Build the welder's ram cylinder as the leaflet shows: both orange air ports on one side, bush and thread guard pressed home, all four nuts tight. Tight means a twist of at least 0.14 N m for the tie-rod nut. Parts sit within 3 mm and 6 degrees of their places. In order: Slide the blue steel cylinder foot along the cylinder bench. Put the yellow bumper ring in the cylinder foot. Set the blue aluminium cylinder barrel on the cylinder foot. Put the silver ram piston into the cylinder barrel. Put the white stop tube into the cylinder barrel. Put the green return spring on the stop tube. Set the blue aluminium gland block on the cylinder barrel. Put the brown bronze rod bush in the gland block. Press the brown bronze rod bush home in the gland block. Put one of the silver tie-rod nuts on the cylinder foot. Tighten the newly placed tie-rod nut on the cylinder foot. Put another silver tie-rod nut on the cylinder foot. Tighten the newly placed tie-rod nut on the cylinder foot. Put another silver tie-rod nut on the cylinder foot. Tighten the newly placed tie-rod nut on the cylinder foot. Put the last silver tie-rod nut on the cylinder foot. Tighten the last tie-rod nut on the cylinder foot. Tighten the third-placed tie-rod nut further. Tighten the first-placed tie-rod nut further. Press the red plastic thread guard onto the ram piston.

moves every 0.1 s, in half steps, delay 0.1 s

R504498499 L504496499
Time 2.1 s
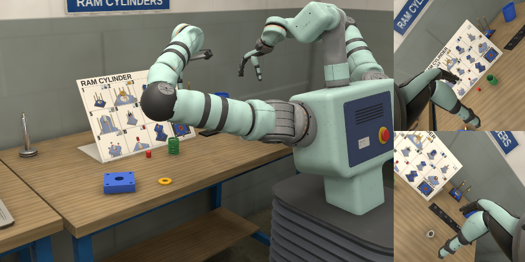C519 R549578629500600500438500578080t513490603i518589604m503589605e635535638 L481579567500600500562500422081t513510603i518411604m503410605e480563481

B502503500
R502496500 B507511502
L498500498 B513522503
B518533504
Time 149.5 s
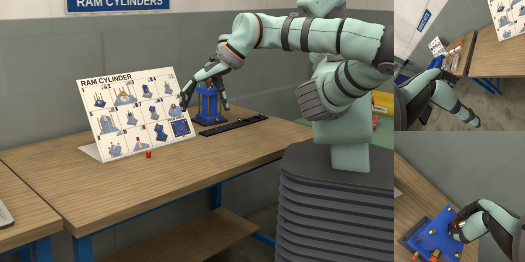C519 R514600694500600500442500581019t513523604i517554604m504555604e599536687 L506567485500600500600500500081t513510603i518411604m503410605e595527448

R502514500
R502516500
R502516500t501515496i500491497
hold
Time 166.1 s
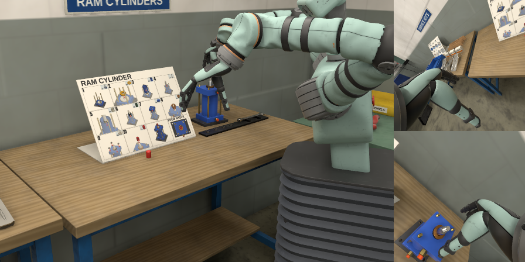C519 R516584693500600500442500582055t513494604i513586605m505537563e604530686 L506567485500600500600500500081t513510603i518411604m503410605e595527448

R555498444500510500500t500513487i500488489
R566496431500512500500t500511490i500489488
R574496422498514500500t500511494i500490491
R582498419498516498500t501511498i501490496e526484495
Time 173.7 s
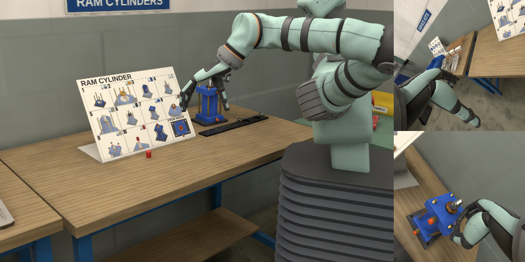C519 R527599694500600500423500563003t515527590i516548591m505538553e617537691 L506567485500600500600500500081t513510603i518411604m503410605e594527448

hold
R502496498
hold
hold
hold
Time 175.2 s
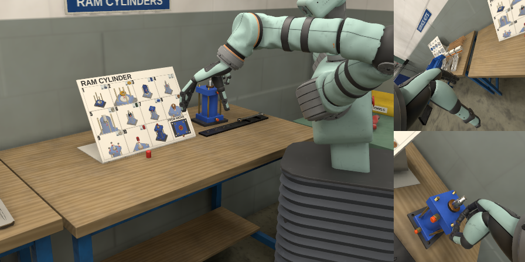C519 R527602694500600500423500563003t516528590i516549591m505538553e617538691 L506567485500600500600500500081t513510603i518411604m503410605e594527448

R502502500
R502502498
R502500498
R502500500
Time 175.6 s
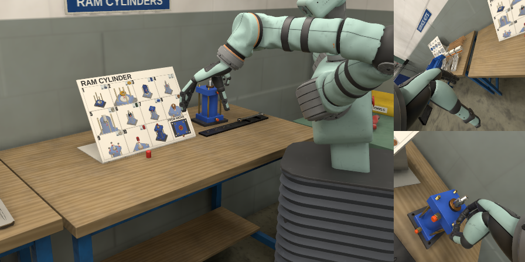C519 R527604694500600500423500563002t516528590i516549591m505538553e617538692 L506567485500600500600500500081t513510603i518411604m503410605e594527448

hold
hold
hold
Rt500505497i501494497
R502496498500508500500t500502499i500498499e489490495
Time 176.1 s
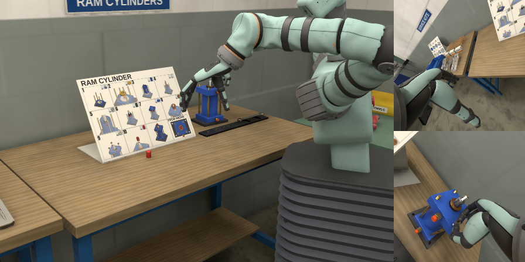C519 R527604694500600500423500563003t516528590i516549591m505538553e616538692 L506567485500600500600500500081t513510603i518411604m503410605e594527448

R504496497500536500500t500501500i500499500
R504498497500568500500t500501500
R504498497500590498500
R504496497500600498500
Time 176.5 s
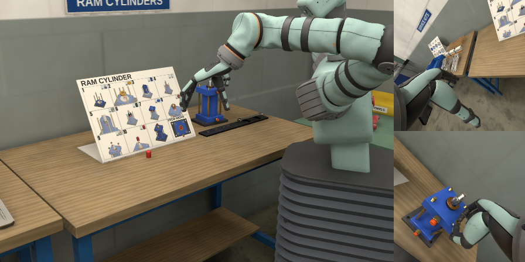C519 R528604694500600499450501587004t515527591i515550591m505538553e607535689 L506567485500600500600500501081t513510603i518411604m503410605e594527448

R501496496502602500500
R501498496502604500500
R502498498502604500500t501502499
R502498498502602498500t501503499
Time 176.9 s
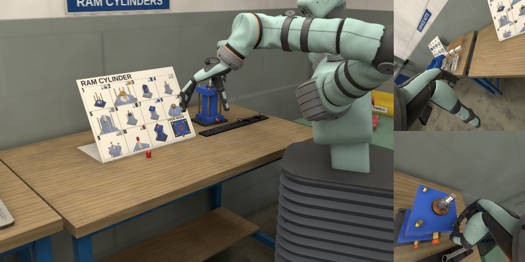C519 R528604693499600499526501597004t515527591i515549591m505538553e589533682 L506567485500600500600500501081t513510603i518411604m503410605e595527448

R501498496500602498500i500498499
R501498496500602500500t502504499
R500498498500594500500i501498499
R500498500500580500500
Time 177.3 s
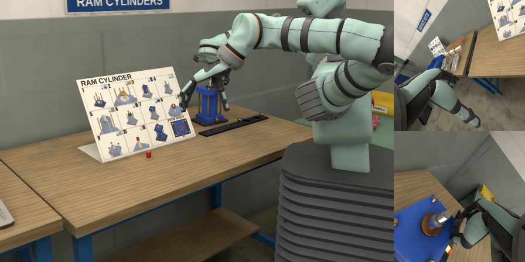C519 R528604692500600500586500551004t515527591i515549591m505538553e577537676 L506567485500600500600500500081t513510603i518411604m503410605e595527449

R502498500500548500500t501504499i501497499
hold
Ri500496498
R502498502500500500500t501505498
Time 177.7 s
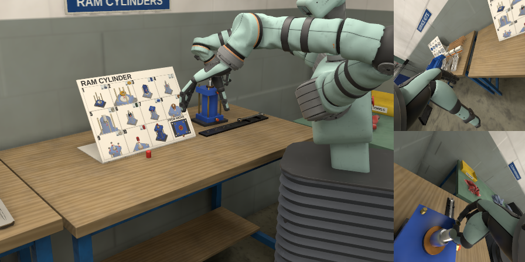C519 R527604692500600500597500524003t516527591i516550592m505538553e574539675 L506567484500600500600500500081t513510603i518411604m503410605e595527449

hold
hold
hold
R502500502t501502498i500499498
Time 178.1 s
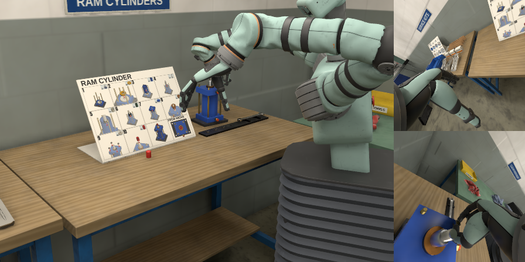C519 R527604692500600500597500523003t516528591i515550591m505538553e574540675 L506567484500600500600500500081t513510603i518411604m503410605e595527448

R503502504500492500500t501497499i500504498m500499502
R503502504500464500500t500496499i500505499m500500505
R504500501500432500500t499496500i499506500m500500506
R504496501500412500500t499497500i499504501m500500505
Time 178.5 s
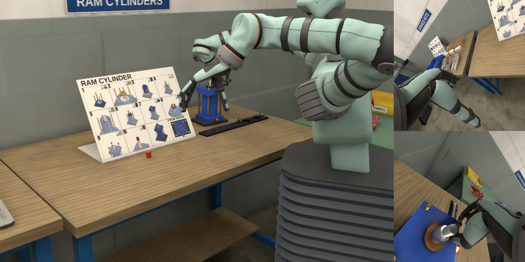C519 R527605693500600500587500549008t516524590i515554590m505537557e577537676 L506567485500600500600500500081t513510603i518411604m503410605e595527449

R504496501500402500500i499502501m500500505
R504496501498398500500t499499500i500501501m500499504
R502496502498398500500t499499501
R502496502500398502500m500500501
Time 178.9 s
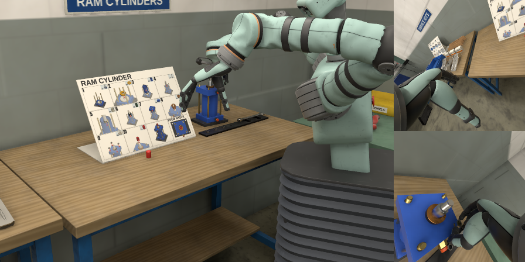C519 R528604693501600500528500596011t515523590i515556591m505536562e589532682 L506567484500600500600500500081t513510603i518411604m503410605e595527448

R502498502500400502500
R502498502498400500500
R502498502498400500500
R500498502498406502500
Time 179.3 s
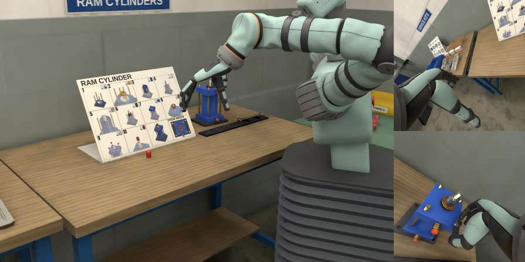C519 R527604693501600500452500588011t514522591i515556591m505537562e607535689 L506567485500600500600500500081t513510603i518411604m503410605e595527448

R501496504498420502500
R503496504498454502500
hold
R500498502500500500500
